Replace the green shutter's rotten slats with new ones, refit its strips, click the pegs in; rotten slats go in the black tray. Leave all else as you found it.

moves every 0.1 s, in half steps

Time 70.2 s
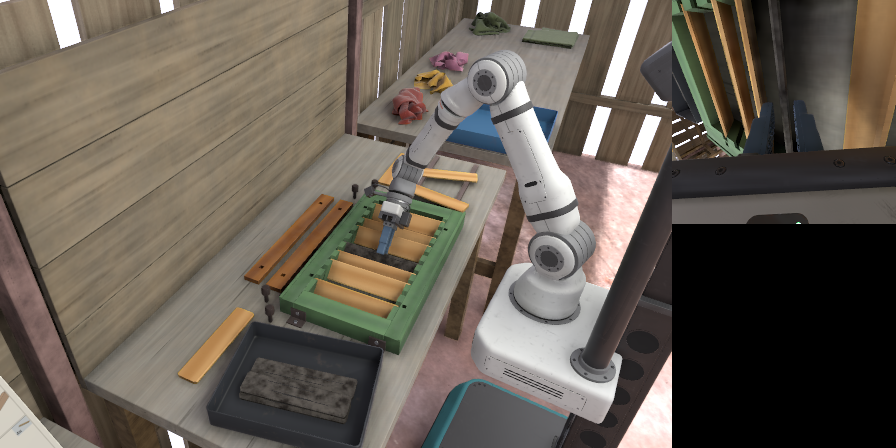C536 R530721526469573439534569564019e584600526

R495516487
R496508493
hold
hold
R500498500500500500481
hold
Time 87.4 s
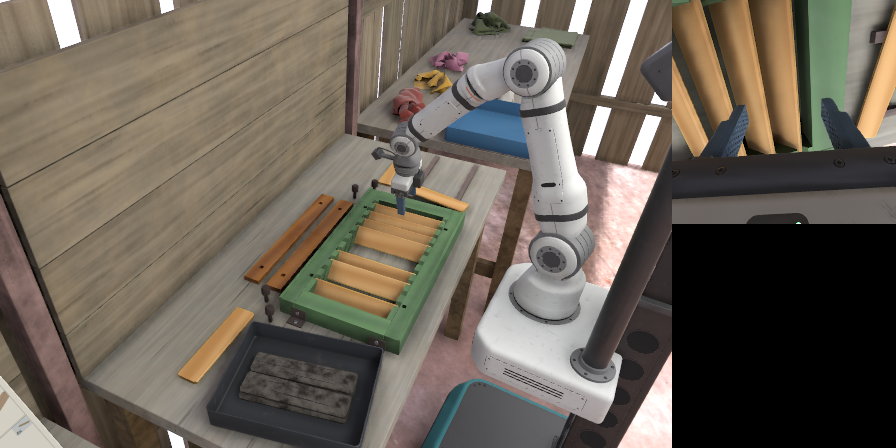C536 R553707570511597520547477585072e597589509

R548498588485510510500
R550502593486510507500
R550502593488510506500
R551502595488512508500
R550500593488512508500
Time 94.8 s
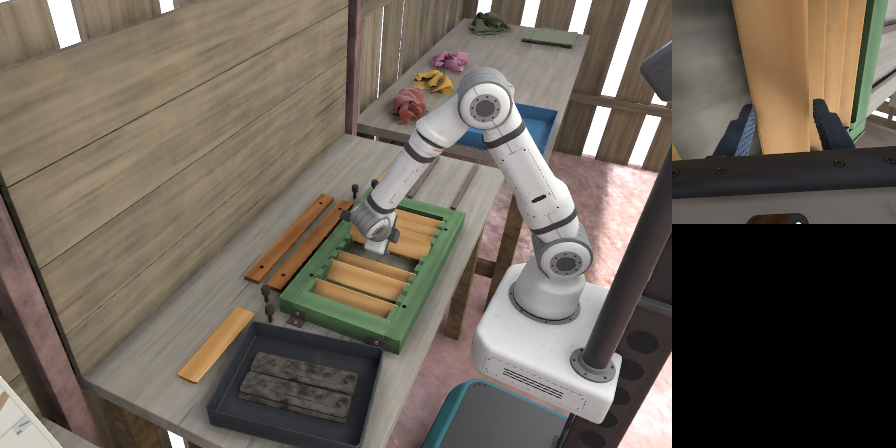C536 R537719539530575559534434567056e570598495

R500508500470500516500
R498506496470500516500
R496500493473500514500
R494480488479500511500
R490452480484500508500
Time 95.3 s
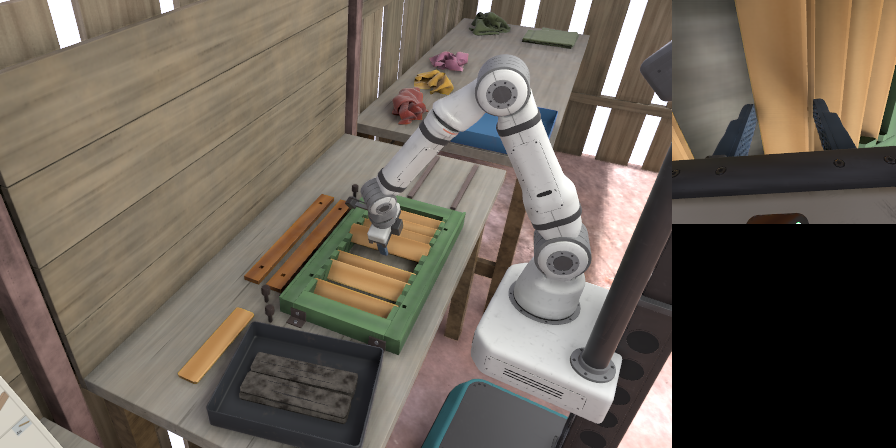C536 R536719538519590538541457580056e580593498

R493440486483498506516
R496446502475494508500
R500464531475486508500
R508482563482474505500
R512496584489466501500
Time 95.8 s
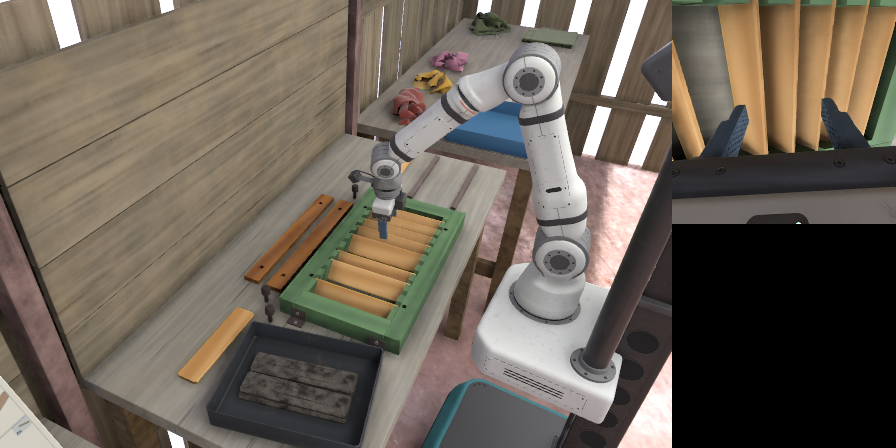C536 R536707542510597522534476591072e592588500

R513500590493464499500
R513500590495464498500
R514500592496464497500
R514500592494464496500
R515500591494462496500
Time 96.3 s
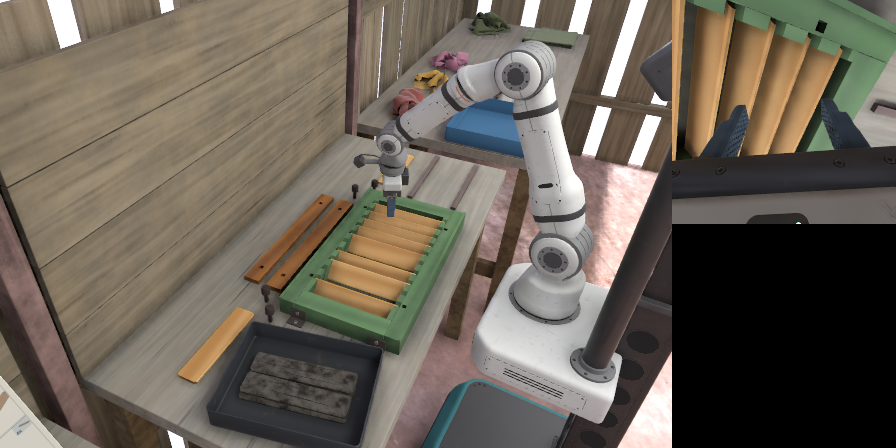C536 R540707567505598518502482598072e592591511

R515500591495462498500
R513500590495464498500
R513500590495464498500
R513502590495462498500
R515502591495462498500
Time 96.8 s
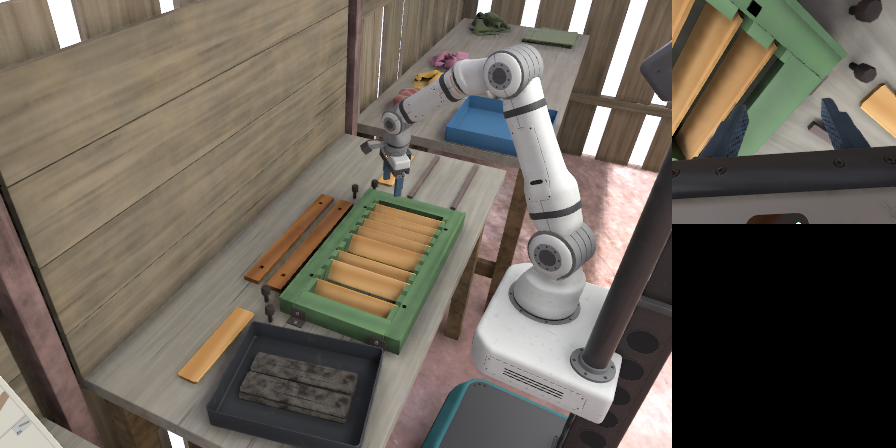C536 R544707592501599513467488594072e591596526

R515500591495464498500
R515500591495464498500
R515500589495464498500
R513502590495464498500
R514500592495464498500
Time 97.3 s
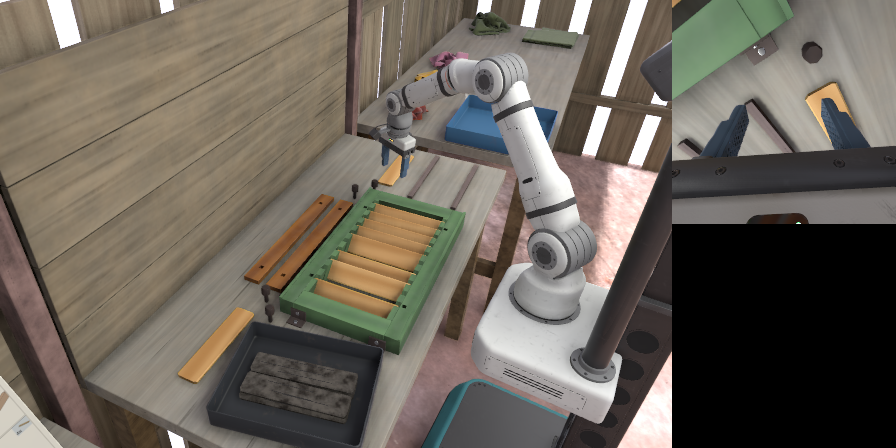C536 R548707617499600507438494578072e591607542

R515500591495464498500
R515500591495464498500
R515502589495464498500
R515504589495464498500
R513510572496472500500
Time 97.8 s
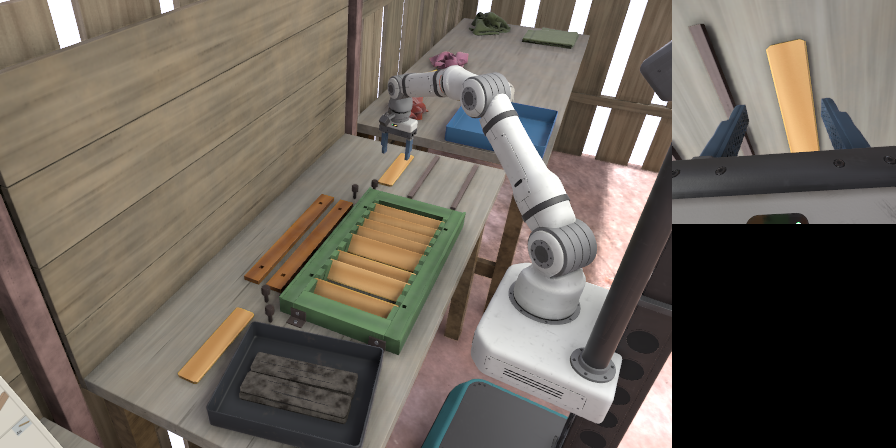C536 R552707642500600501415499553072e590625560

R509520547497484499500
R503518523
R500510509
hold
hold
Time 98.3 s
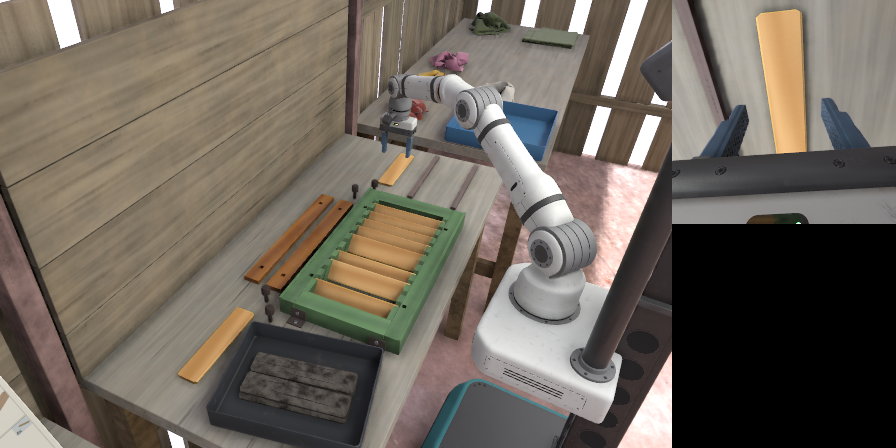C536 R553711648500600500411500546072e590634565

hold
R503510505500498500494
R506524512
R509546522
R512558528
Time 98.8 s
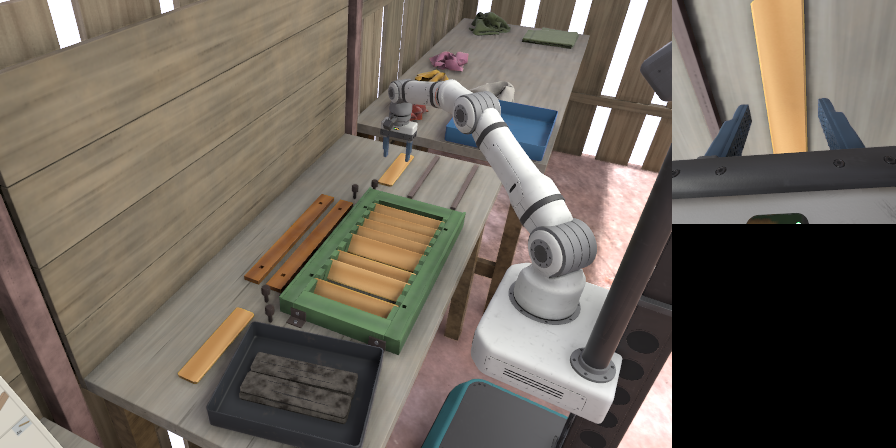C536 R555718652500600499411501546066e590639568

R508560520
R505550511
R502538504
R501528502
R500516500
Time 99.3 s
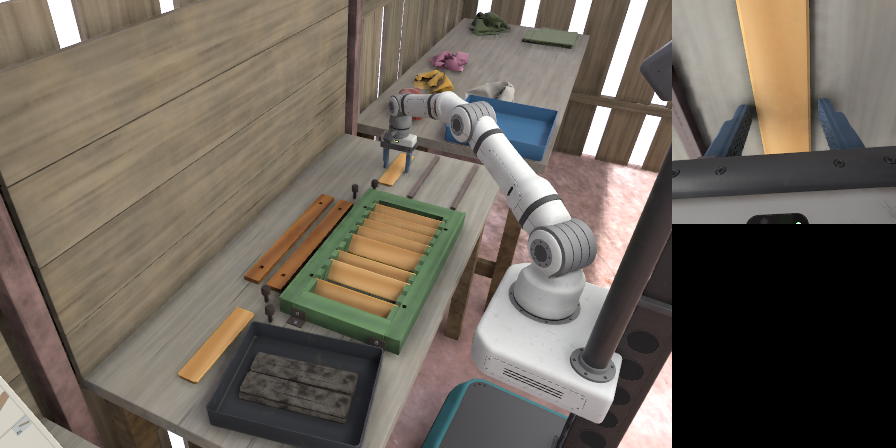C536 R555729654500600499411500546066e589647571

R501504497
hold
R499502498500500500470
hold
hold
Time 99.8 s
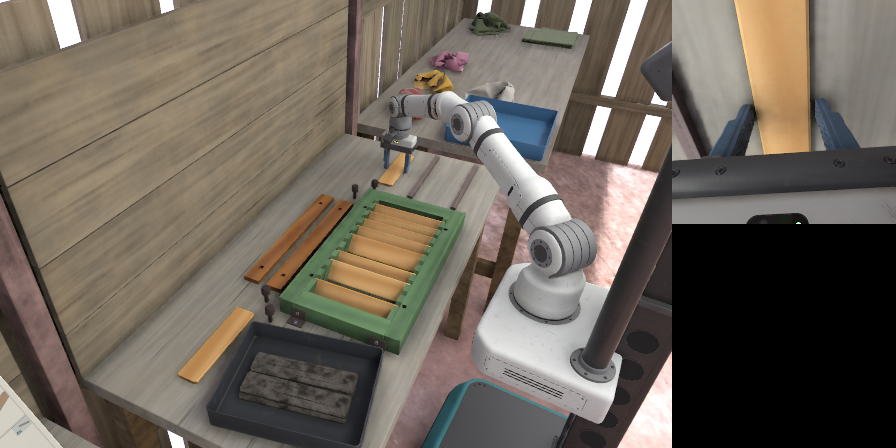C536 R555729654500600500411500546056e589646571

hold
hold
hold
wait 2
R503486501
R503466501
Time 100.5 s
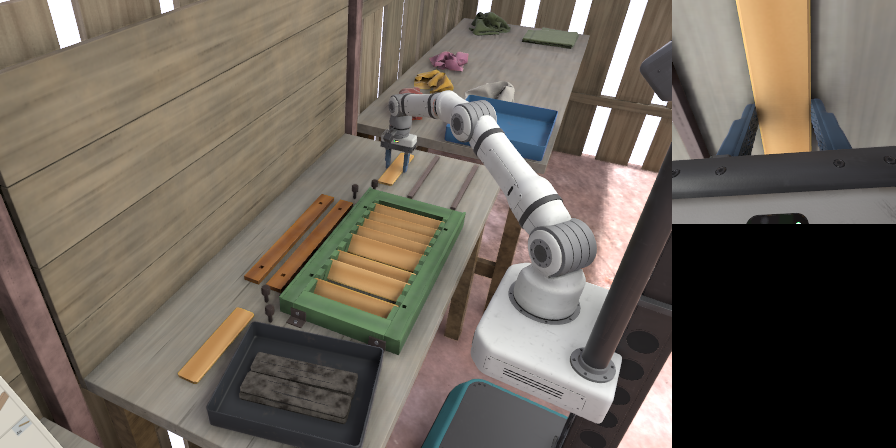C536 R556727654500600500411500546051e590646571

R500432500
R498410496500502500500
R495402482504508503500
R491416462508514503500
R488446437513522503500
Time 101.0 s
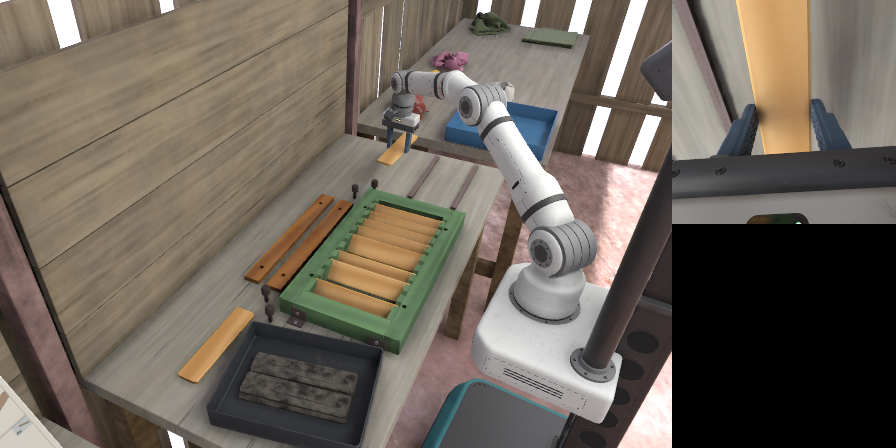C536 R554706648499600504415497552051e591632564

R483478419515528503500
R483494410516530505500
R483496410517530507500
R483500410519532506500
R483500410518532504500
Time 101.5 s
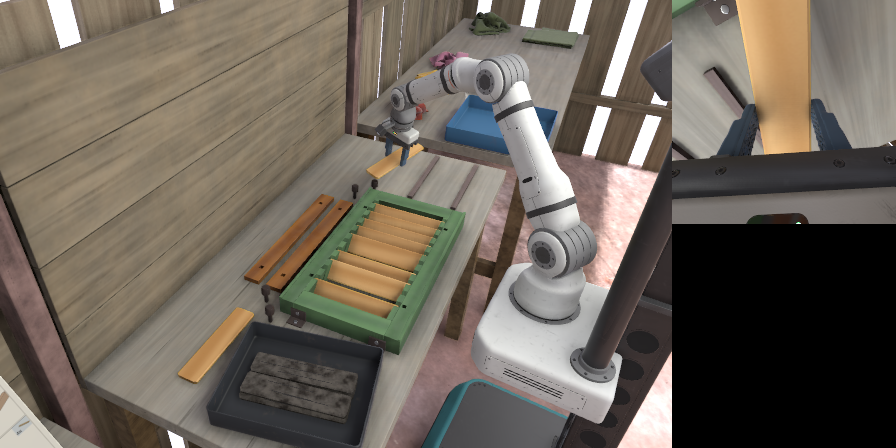C536 R549705624497598522434482573051e592607543

R485498409516532505500
R485498411516532505500
R484500412516532505500
R483498410516532505500
R485498409516532505500
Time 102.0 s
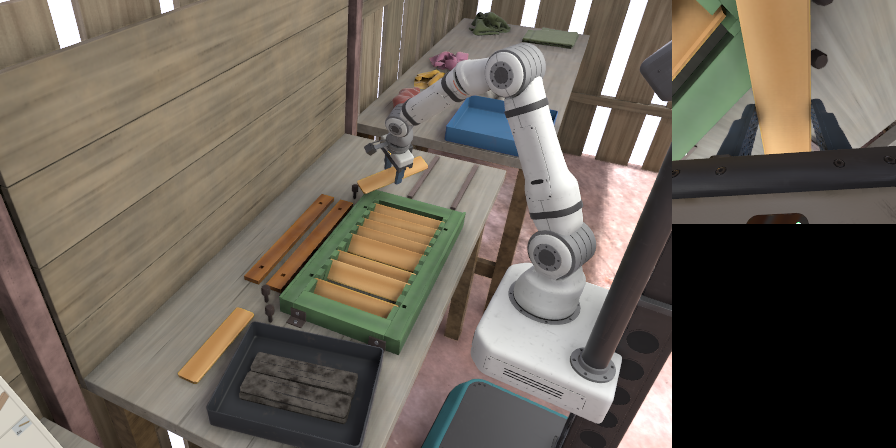C536 R545704600501593538459466585051e593595524

R485498411517532507500
R485498411517532507500
R485498411516532505500
R485498411516534505500
R485498411519534506500
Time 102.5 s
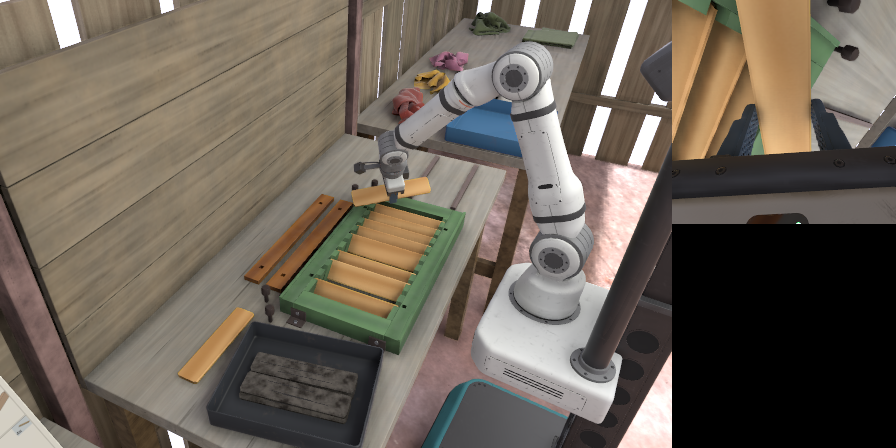C536 R540704576510586551487450586051e591590509

R485498411519532506500
R487498410517532507500
R485498411516532505500
R487498410516532505500
R487498410517534507500
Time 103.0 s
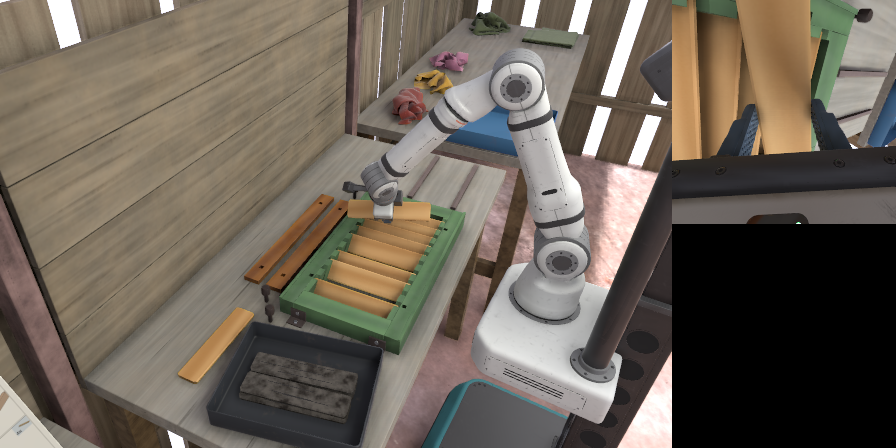C536 R537703551522577560515437576051e585590498

R487500410517532507500
R488512416516530505500
R489526427513526504500
R493536456508516503500
R499534485
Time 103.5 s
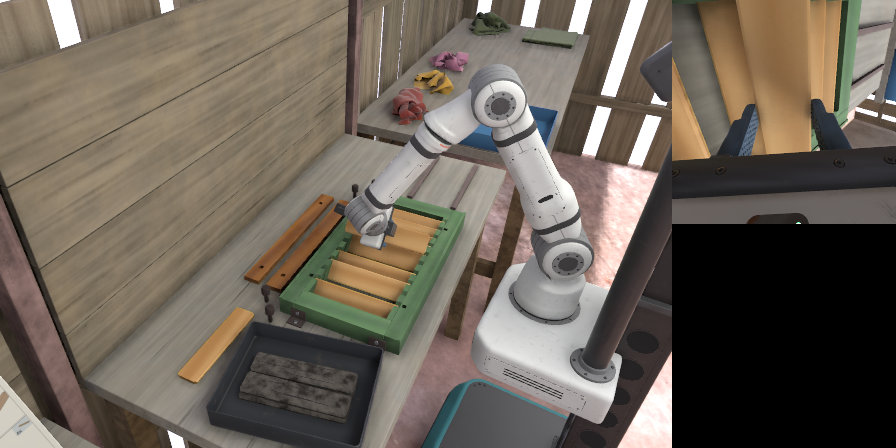C536 R534709533532570563532429563051e574595490

R500522500498502501500
hold
hold
hold
R500506500
R500514500
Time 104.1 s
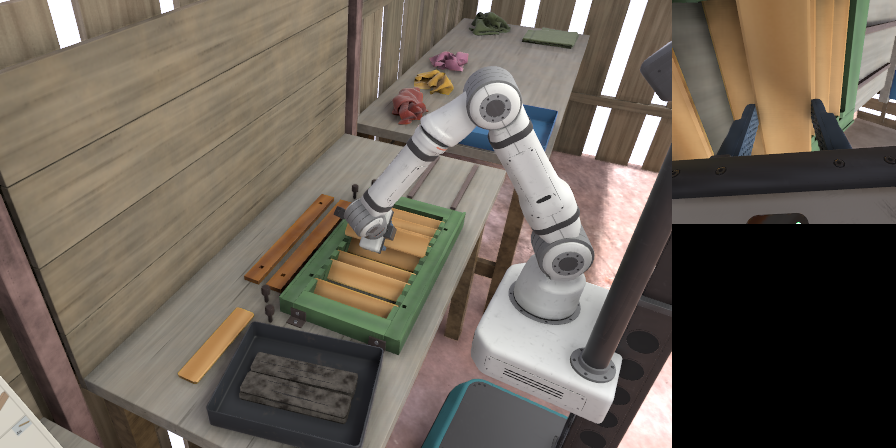C536 R534711533532571563533430563051e572597490

R499518498
R499518494
R497516490
R495514489
R495514489
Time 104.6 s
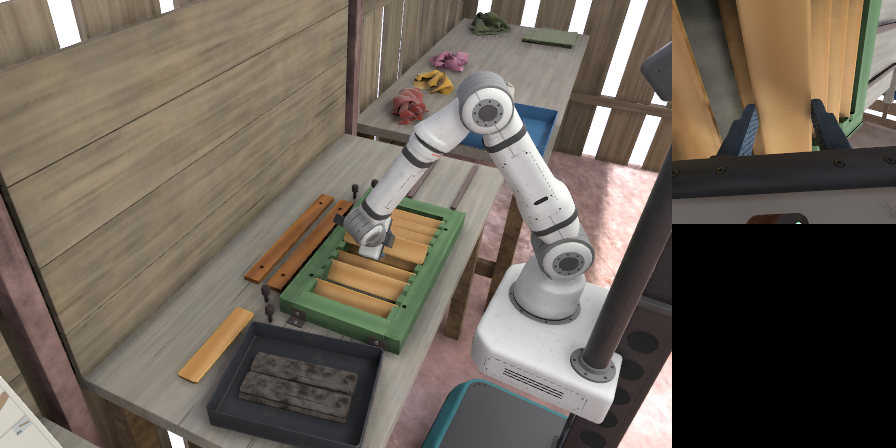C536 R533716532532571563533430563051e568599489

R495512491
R499506494
hold
hold
R500500500500500500510
R500500500500500500505
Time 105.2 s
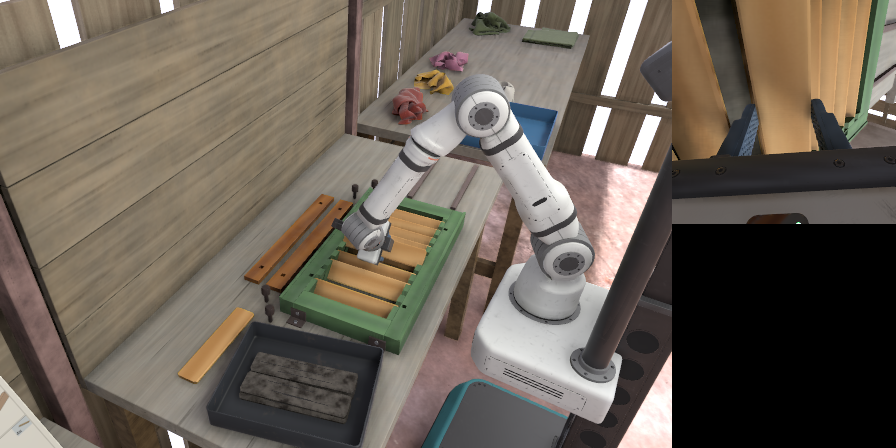C536 R532718530532571563533430563051e567600489

hold
hold
hold
R500504500491500505500
R500506500479500511500
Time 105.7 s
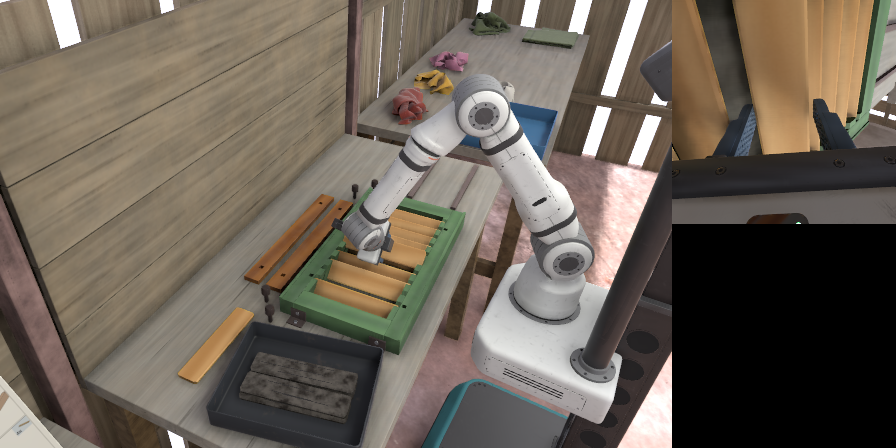C536 R532718530531573561534432565056e567600489

R500508500471500513500
R498508496467500515500
R496502493470500516500
R495490491476500515500
R494466485480500510500
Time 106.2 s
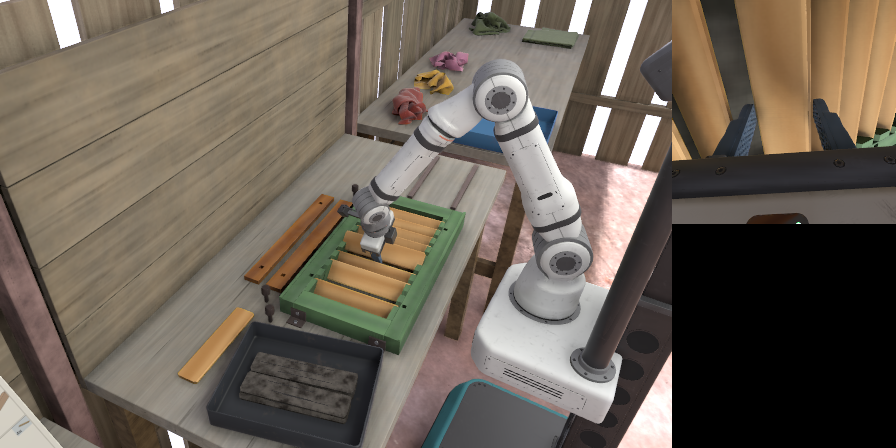C536 R532719529520590539541456580056e577594494

R489442479483500506500
R491428482482500509500
R495430489479502511500
R498442496484502508500
R500458500493500504500
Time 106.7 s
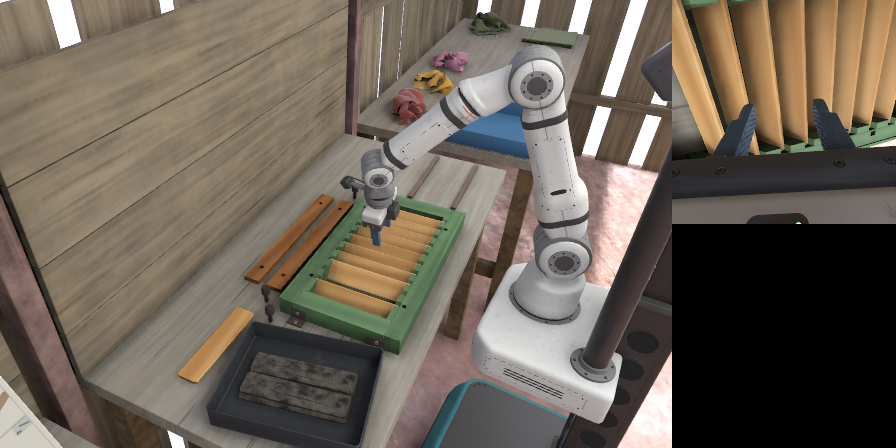C536 R530702525512596524545474586056e592587493

R500478500
hold
hold
hold
B499500501
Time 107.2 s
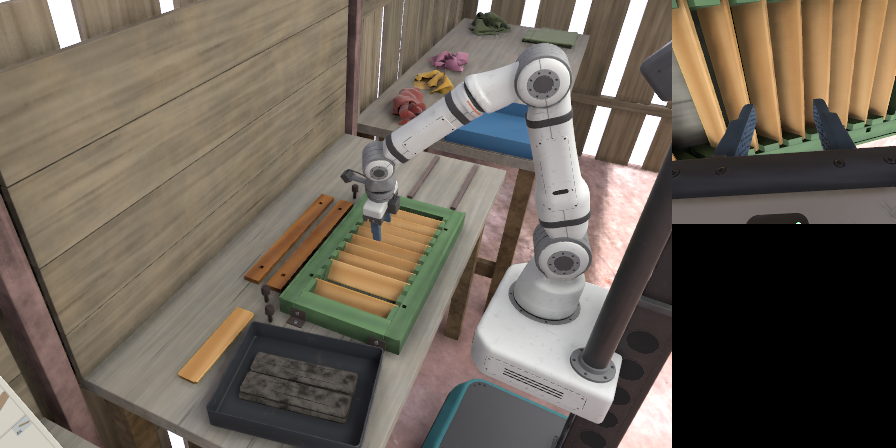C536 R530699525511597523544474586056e594586493

B493500505
B482500513
B471499524
R504498495 B461499535
B454499541
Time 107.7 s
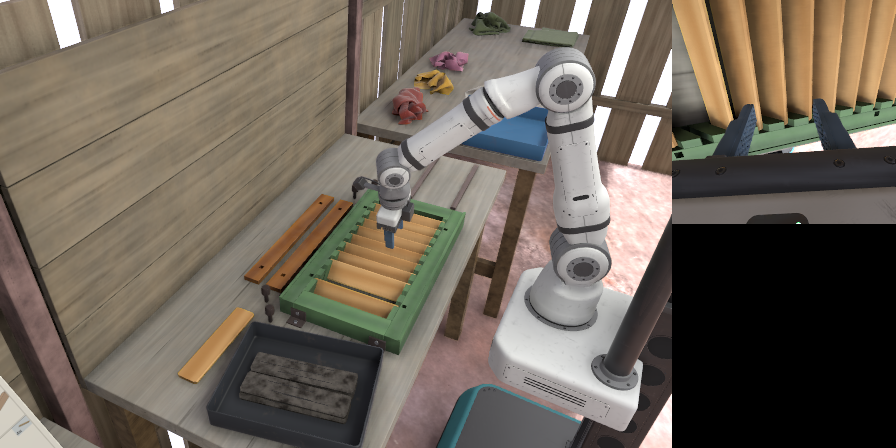C536 R538699515511597523541474587056e604586485

R499500498 B451499547
B452499550
B457499549
B465499546
B476499538
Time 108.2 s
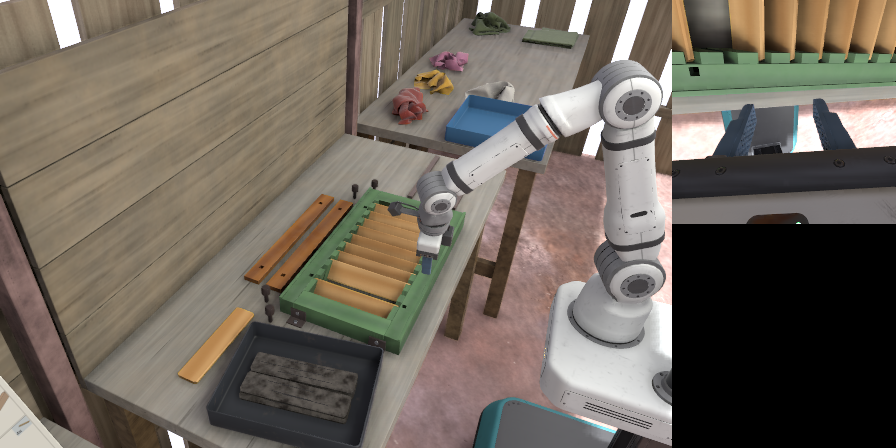C536 R556699492508597525531474591056e624586469

B489498526
B502498519
R497502504 B513497520
B523497528
B532498538
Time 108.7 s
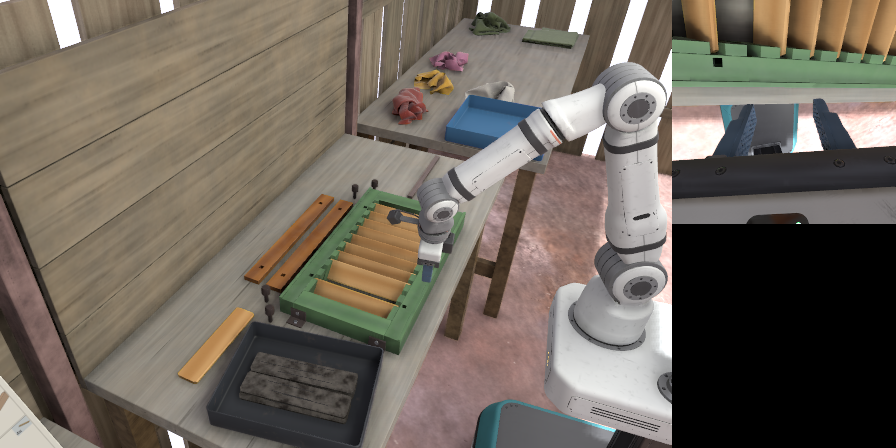C536 R552699487507597525527474593056e621586468

B539499549
R499500498 B543500558
B546502563
B545503564
B542504560
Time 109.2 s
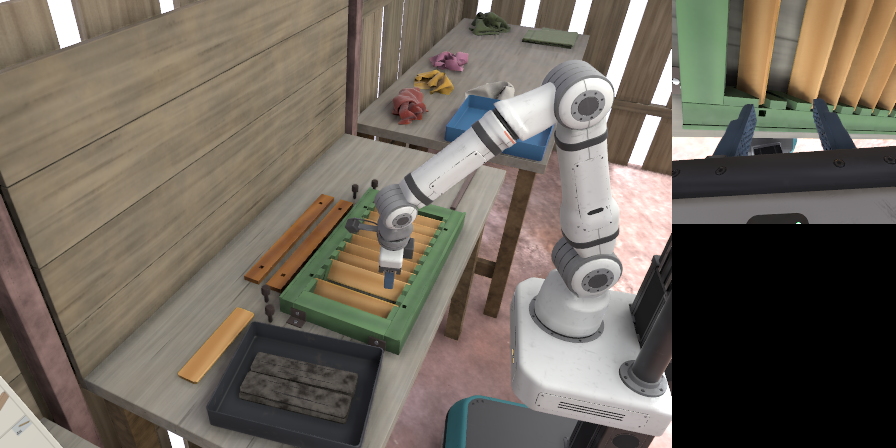C536 R528699480504597525516474595056e599586469

B535505552
B526506539
B515507523
hold
R502498504
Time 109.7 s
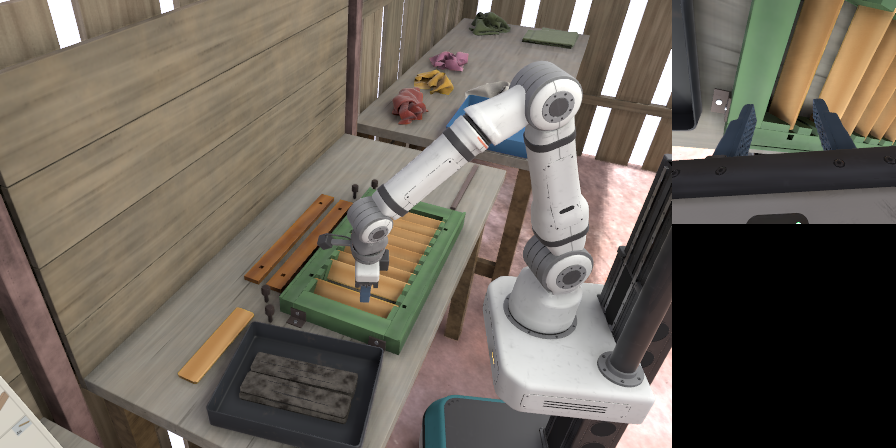C536 R515699471501597526505474596056e587586468

hold
R500500500
hold
hold
hold
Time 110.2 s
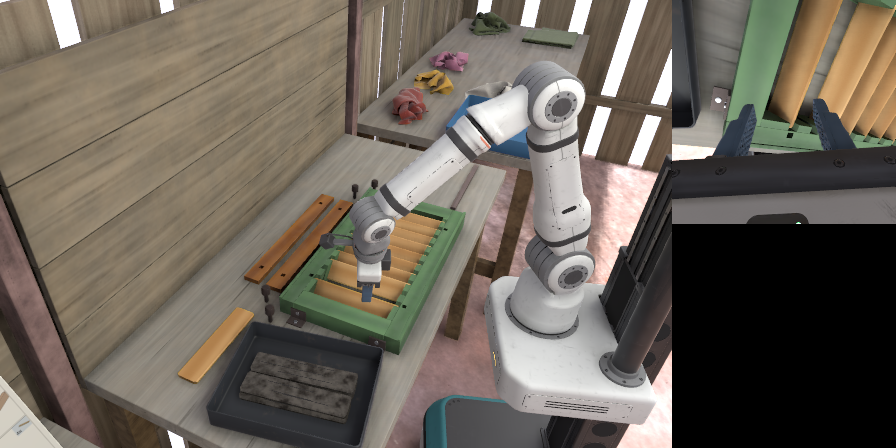C536 R516699471501597526505474597056e588586468

hold
hold
R485502497498494501516 B500500500
R465504493497486499500
R440506488495476498500
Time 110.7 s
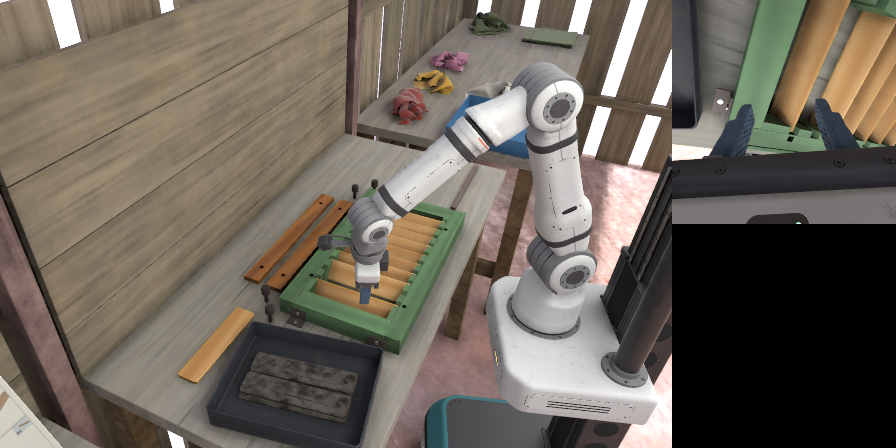C536 R514699470500597525500475597064e587587468

R417508487490468498500
R409510484490466498500
R410508483491464500500
R409510481491464500500
R409510484490464498500
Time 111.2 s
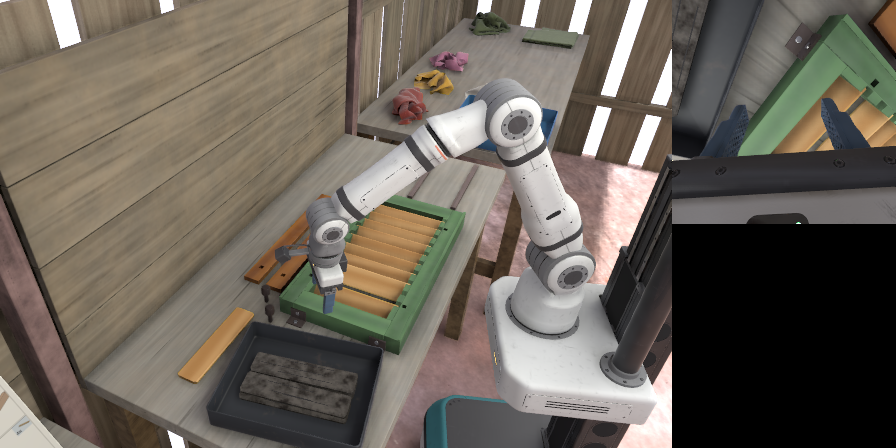C536 R489702466495599516469483594072e570595467

R410508483490464498500
R410508483491464500500
R409508481491464500500
R409510481491464500500
R410510483489464501500
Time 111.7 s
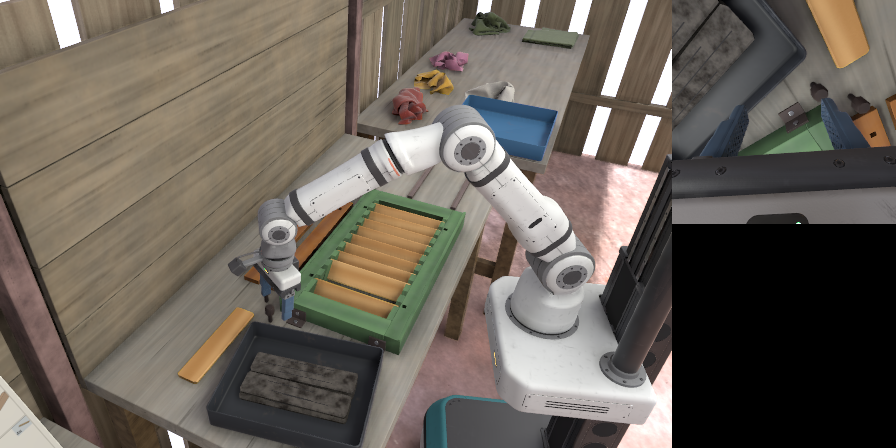C536 R464704462493600505439492579072e553608467

R412508482488464499500
R412508482490464498500
R410510483491464500500
R410512483491466500500
R416514485491468500500
